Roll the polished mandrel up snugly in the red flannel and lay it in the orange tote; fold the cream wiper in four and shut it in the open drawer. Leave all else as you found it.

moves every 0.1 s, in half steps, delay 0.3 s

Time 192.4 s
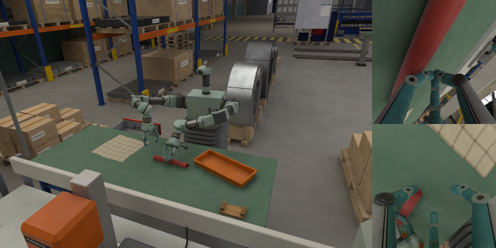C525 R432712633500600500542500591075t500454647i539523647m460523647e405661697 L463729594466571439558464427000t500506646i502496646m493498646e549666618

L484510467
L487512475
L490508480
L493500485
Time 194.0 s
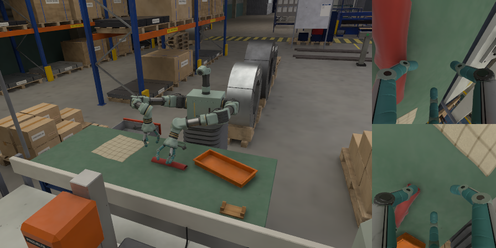C525 R434713630500600500543500590075t500454647i539523647m460523647e407661694 L464721584466583455530465411076t500546646i540477646m460477646e554661617

R530508462498504501500 L536492508515534474500
R532508461498504501500 L536492508516534476500
R530508462 L534492509516534476500
R530506465500504500500 L534492509515536474500
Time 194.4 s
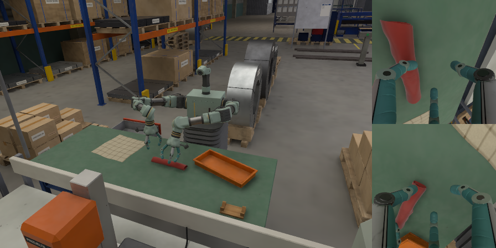C525 R439715623500600500545500589075t500454647i539523647m460523647e410662687 L470720586472591471504471404076t500546646i540477646m460477646e556659617

R529506467 L534492509515536474500
R527506471500504500500 L534494509515536474500
R523506473 L533494507513534475500
R521504477 L531494509512532478500
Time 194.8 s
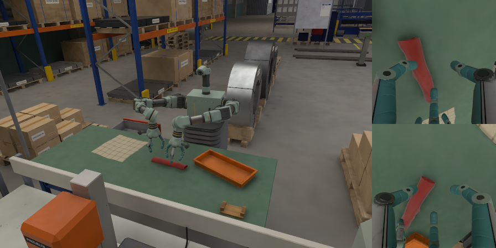C525 R444716616500600500547500588075t500454647i539523647m460523647e415663681 L476719588482597485480482404076t500546646i540477646m460477646e554657618

R518504479500502500500 L527494509511530479500
R515502483 L523494507510524482500
R513502487 L518496505508518486500
R510500494498502501500 L512496504505510492500
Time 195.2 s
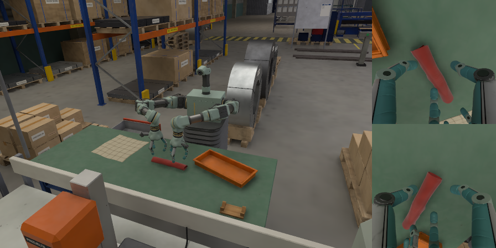C525 R447718612500600500548500588075t500454647i539523647m460523647e419663676 L481719589494600496459494409076t500546646i540477646m460477646e550655620

hold
hold
R503496501
hold
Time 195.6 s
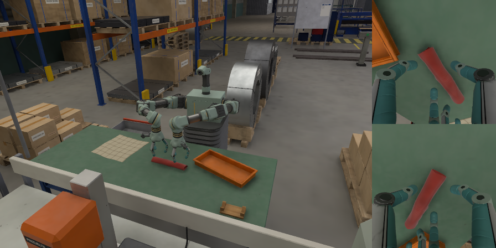C525 R449719610500600500549500587075t500454647i539523647m460523647e421664674 L484719590500600500451500413076t500546646i540477646m460477646e547655621

hold
R508518502500496500500 L502518511500498500500
R514538500500494500500 L500538519500494500500
R517554501500492500500 L498552523500492500500
R516552499500494500500 L497554518
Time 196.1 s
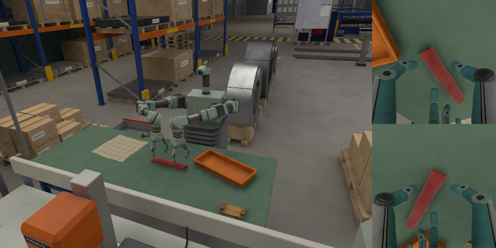C525 R449719609500600500549500587075t500454647i539523647m460523647e421664674 L484719590500600500451500413076t500546646i540477646m460477646e548655621

R514550500 L497550514
R510546501500498500500 L499548510500498500500
R507540500 L500540507
R507532500 L502534506
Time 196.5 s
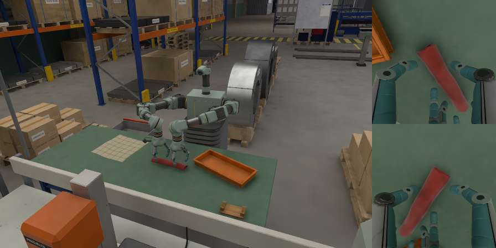C525 R451729609500600500545500589075t500454647i539523647m460523647e421670673 L482729593500600500454500411076t500546646i540477646m460477646e548661619

R506518501 L500518504
hold
hold
Rt500504500i496498500m504498500 Lt500496500i496502500m504502500
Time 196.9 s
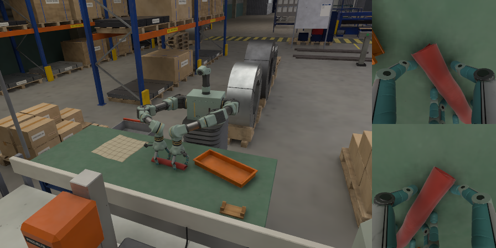C525 R452736609500600500545500589075t500454647i539523647m460523647e421675672 L482736594500600500455500411076t500546646i540477646m460477646e547665619

Rt500512500i490494500m511494500 Lt500488500i489506500m510506500
Rt500512500i490494500 Lt500488500m510506500
Rt500513500i490494500m511494500 Lt500488500i490506500m510506500
Rt500511500i489494500m512494500 Lt500488500i490506500m510506500
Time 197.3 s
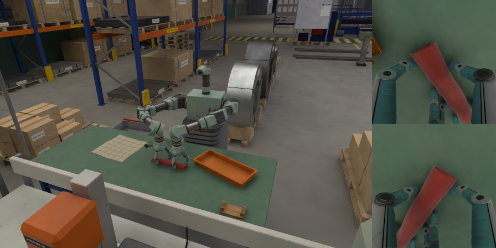C525 R452736609500600500545500589068t500458647i536521647m463521647e421675672 L482736594500600500455500411069t500542647i537479646m463479646e547665619

Rt500507498i492495498m509495497 Lt500497499i496502499m504502499
Rt500513495i484491494m517491493 Lt500491497i488507496m512507496
Rt500519493i479488490m522487489 Lt500485494i481511492m519511492
Ri483490492 L504498502t500483494i480511491m520512491
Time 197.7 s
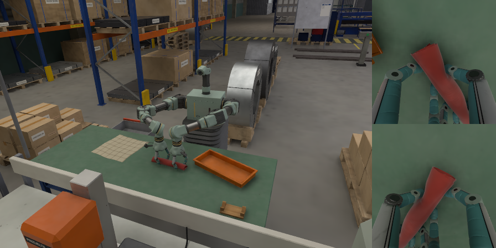C525 R452736609500600500545500589041t500472647i524514646m475515647e421675672 L482736594500600500455500411043t500529647i526485646m474485646e547665619

R504498502m515488493 L504500502
R504500502i487491493m513488493 Lt500483494m512510494
Rt500516494i488492494m512489494 L504500502i493509495
Lm509509495
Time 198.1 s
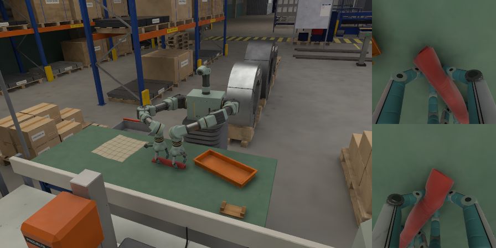C525 R452736609500600500545500589024t500476646i514510643m485513643e421675672 L482736594500600500455500411023t500526645i511489642m486489642e547665619

R503496501t500516494i489491494m510490494 L504496502t500484494i493509496
R503490501t500516494i491490495m508489495 L505492504
R504482502 L505484504t500484494i494509496
R504474502i491489494m509489494 L504474502t500483494m508509495
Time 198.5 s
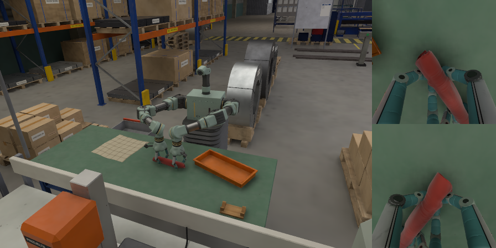C525 R452736609500600500545500589018t500478645i510511642m490511642e421675672 L482736594500600500455500411020t500525645i509489641m489489642e547665619

R504464502t500517493 L504462502i494510495
R502460503i490489493 L502460503m508510495
R501466502 L502466503t500483493i493510495m508510495
Rm509488493
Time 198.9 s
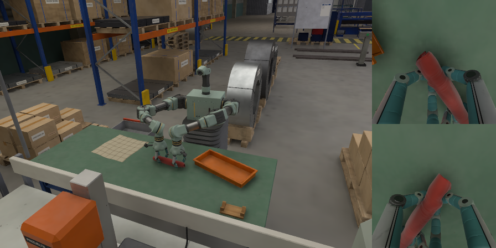C525 R452733609500600500545500589018t500478646i510511643m491511643e421673672 L482734594500600500455500411020t500524646i509489642m489489642e547663619

R503490501 L504490502
Lm508510494
hold
hold
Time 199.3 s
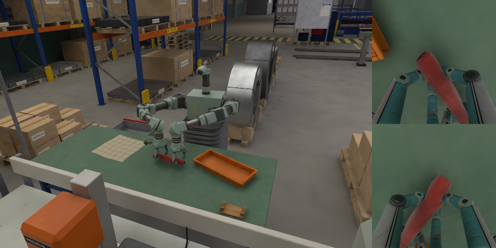C525 R452730609500600500545500589018t500478646i510511643m491512643e421671672 L482730594500600500455500411019t500524646i508489642m490489642e547661620

L505494504498500501500
R502492503
hold
hold
R504494502
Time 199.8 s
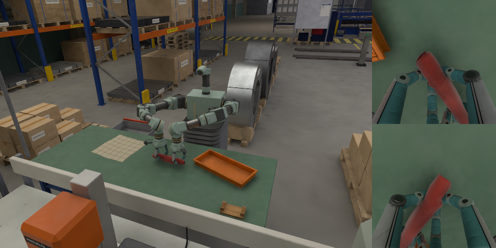C525 R452730609500600500545500589018t500478646i510511643m491512643e421671672 L482730594500600500455500411019t500524646i508489642m490489642e548661619

L504494502
hold
hold
hold
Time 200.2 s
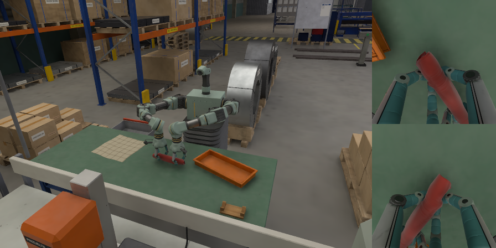C525 R452730609500600500545500589018t500478646i510511643m491512643e421671672 L482730594500600500455500411019t500524646i508489642m490489642e548661619

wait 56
R502472503 L502474503
R507452503 L506454501
R528436496498506501500 L526438493500506500500
R557440493500512500500 L550438482500510500500
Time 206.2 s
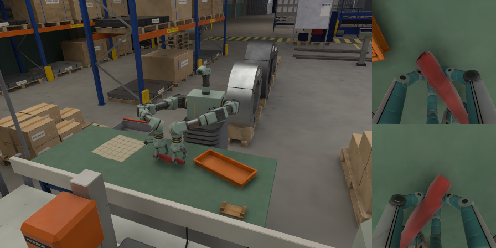C525 R452729609500600500545500589018t500478646i510511643m491511643e421670672 L482729594500600500455500411019t500524646i508489642m490489642e548661620

R586454486500518500500 L578454470500516500500
R604472482500520500500 L592472463500520500500i493511495
R612484479500522500500 L600486460500522500500t500483493
R613488481500522500500 L599488459500522500500
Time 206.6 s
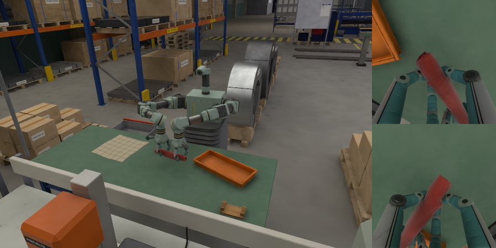C525 R460719608500600500550500587018t500478646i509511643m491511643e426664669 L489720591500600500450500413019t500524646i508489642m490488642e554654619

R613488483500522500500 L597488462500522500500t500482493m509511494
R614488482497522499500 L597486462500522500500
R614488482497524499500 L597488462500524500500
R613488481497524499500 L596488461500524500500i493511494
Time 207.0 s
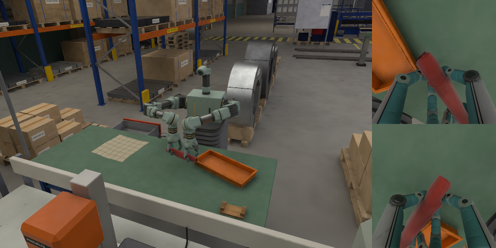C525 R480718604500600501561500579017t500478646i509511643m491511643e438664660 L506718583500600500439500421019t500524646i508489642m490488642e570652615

R610488480500522500500 L592488463500522500500
R604488482500520500500 L589488465500520500500
R589488484499518498500 L576488471499518498500
R569490490499514498500e570510480 L558490480499514498500
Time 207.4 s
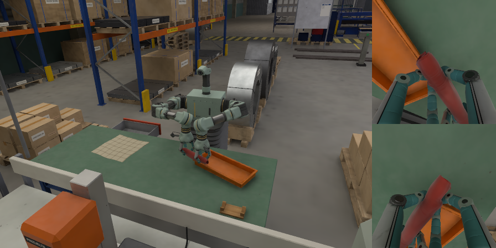C525 R501717600500600500572500569017t500478646i509511643m491511643e454664653 L524717576499600500428500431019t500524646i508489642m490488642e584650613

R540492496 L534492490
R515494502500504500500
hold
L498492504
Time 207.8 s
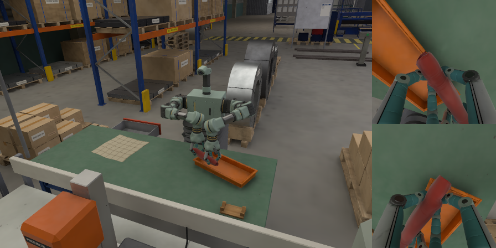C525 R515716597500600501578500563017t500479646i509511643m491511643e467664649 L536716571500600500422500438019t500524646i508489642m490488642e592650614

L498492504498500501500
hold
hold
Li492511494
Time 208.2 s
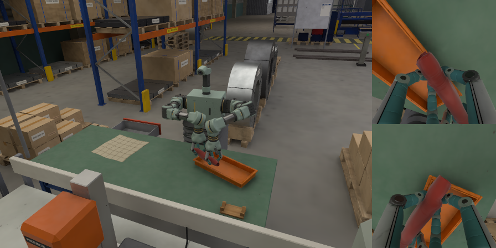C525 R515716597500600501578500562017t500478646i509511643m491511643e468664649 L536716571500600500422500438019t500524646i508489642m490488642e592650614

hold
R496496505
R494496506 L497494507
R494496506 Lt500481492
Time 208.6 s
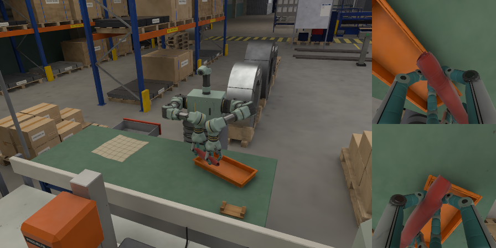C525 R515716597500600501578500562017t500479646i509511643m491511643e468664649 L536716571500600500422500438019t500524646i508489642m490488642e592650614

hold
hold
hold
B500502502
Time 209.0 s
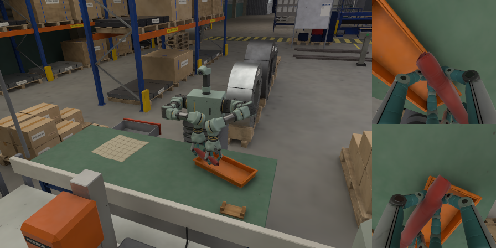C525 R515716597500600501578500562017t500479646i509511643m491511643e467664649 L535716571500600500422500438019t500523646i507488642m490488642e592650614

B498508514
B494518530
B492524540
B493522537
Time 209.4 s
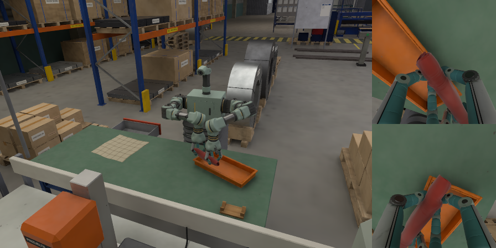C525 R517716597500600501577499563017t500479646i509511643m491511643e470664648 L538716571500600500422500437019t500523646i507488642m490488643e595650614

B496513522
Rt500517493
Lm509512494
Rm509488493
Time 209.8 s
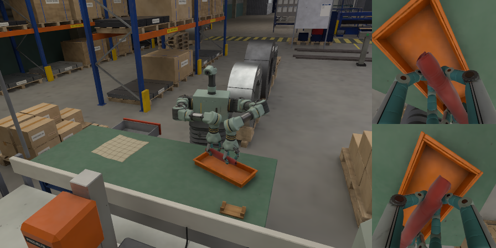C525 R543716595499600500570501571017t500479646i509511643m491511643e487664641 L566716572498600500429499429019t500523646i507488642m490488643e616650620

hold
Rt500518492
hold
hold
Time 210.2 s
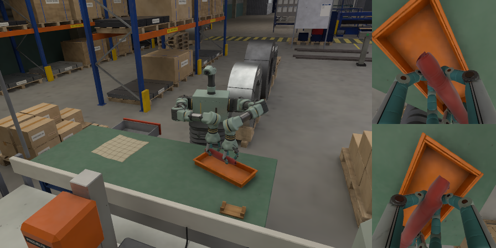C525 R537716595501600501571499570017t500479646i508511643m492511642e486664641 L561716572500600500429500430019t500523646i507488642m490488643e614650620

hold
hold
hold
hold
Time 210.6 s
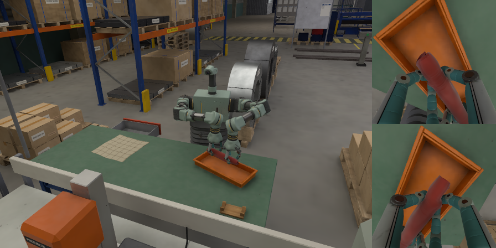C525 R540716595500600500571500571017t500479646i508511643m492511642e487664641 L563716572499600500429500429019t500523646i507488642m490488643e615650620

R500494504 L500494504
hold
hold
R505516508 L507514507
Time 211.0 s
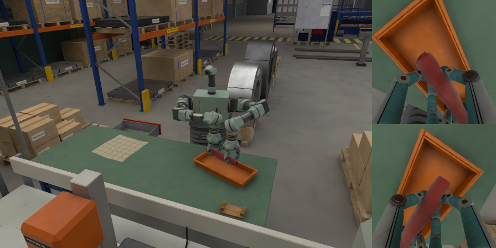C525 R539716595500600500571500571017t500479646i508511643m492511642e486664641 L563716572500600500429500430019t500523646i507488642m490488643e615650620

R515538512 L516536511500498500500
R519554512500498500500 L520550513
R514552508 L515552509m510512493
R506550506 L507550507
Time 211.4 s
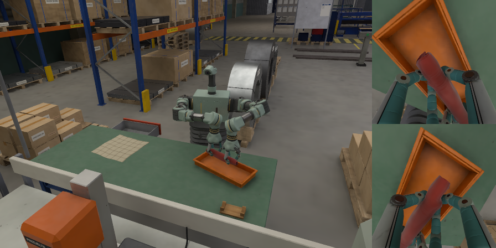C525 R540719596500600501571500571017t500479646i508511643m492511642e487667641 L564719573500600500429500429019t500523646i507488642m490488643e616651620

R499548506 L500548504
R496542505 L498540504i492512494
R498534504t500517493m509489494 L498534504i493512494m509511493
R498520504t500508496i500493498m500494498 L500518504t500490496i501507499m501507498
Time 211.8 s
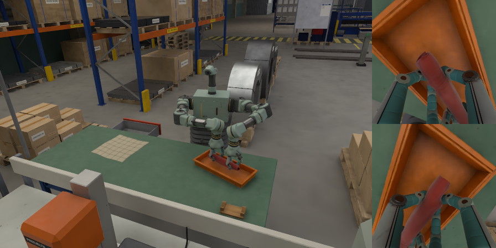C525 R543729597500600501570500571017t500479646i508511643m492511642e487673640 L566730573500600500430500429019t500523646i507488642m491488643e619657619

Rt500492500i516503503m484503503 Lt500507499i517498503m485498502
Rt500480500i527509504m473509504 Lt500518500i528491504m474491504
Rt500479500i528511503m472510503 Lt500519500i529490503m473490503
Rt500484500m478509501 Lt500514500i522491501m479491501
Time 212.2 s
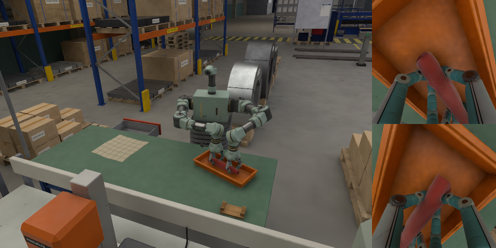C525 R542735597500600501570500571021t500477646i511512643m489512643e487677640 L566735573500600500430500429023t500525647i511488643m488488643e619660618

Rt500494500i508504500m491504500 Lt500505500i509496500m492496500
Rt500499500i502501500m498501500 Li501499500m498499500
Rt500501500m502500500 Lt500499500
Lt500499500
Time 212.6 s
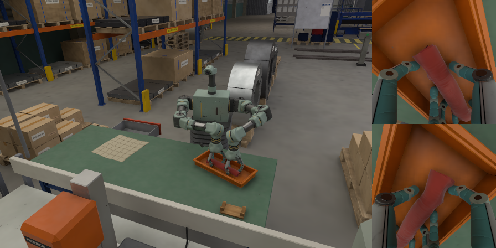C525 R542734597500600500570500571072t500456646i538522646m461522646e487677640 L566734573500600500430500429073t500544647i539478646m461478646e619660618

Lm501500500
hold
hold
hold
R500482507 L501488502
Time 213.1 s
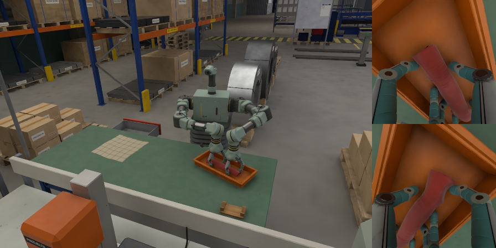C525 R542734597500600500570500571071t500457646i538522646m463522646e487677640 L566734573500600500430500429071t500543647i537478647m462478646e619660618

R499464510 L504478502
R494436513 L506464501
R484420515t500504500i496498500m503498500 L506454501
R455414514499508498500t500512500i490494500m510494500 L506442498
R425426512500516500500i490494500m510494500 L503432498t500496500i496502500m503502500
R393452506500526500500t500501500i499499500m501499500 L484432505499498498500t500488500i490506500m510506500
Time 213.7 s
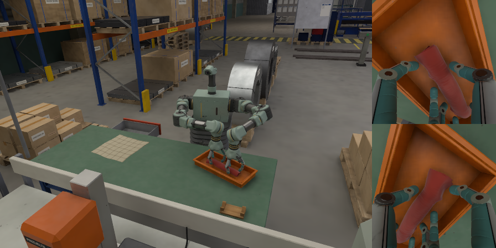C525 R542727598500600500570500571070t500457646i538522646m463522646e485671640 L567731573500600500430500429071t500543647i537479647m462478646e620657619

R376478502500530500500t500505499i493496498m507496498 L459438514499494498500t500488500i490506500m510506500
R367494499500534500500t500503500i497498500m503499500e404508528 L433460526500492500500t500498500i498501500m502501500
R365498500500534500500t500505499i494496499m506497499e408514530 L420480534500490500500t500493498i491505497m509505497
R367498499500534500500t500510497i488493496m512493496 L416494539500490500500t500498500i498501500m501501500
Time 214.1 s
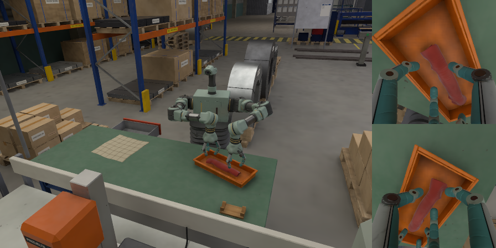C525 R528716599500600500578500563053t500465646i530517647m470517646e471665644 L566719573500600500430500428058t500536647i532482647m467481647e617651620

R367498499500534500500t500501500i498499500m501499500 L416496539500490500500t500491498i491505497m509505497
R368498501501534502500t500506499i493496498m506496498 L416498539500490500500t500500501i500500501m500500501
R368498501501534502500t500496502i506504503m494503503 L414498540500490500500t500497499i496502499m504502499
R367496499500534500500 L414498540500490500500t500503501i503498502m498499502
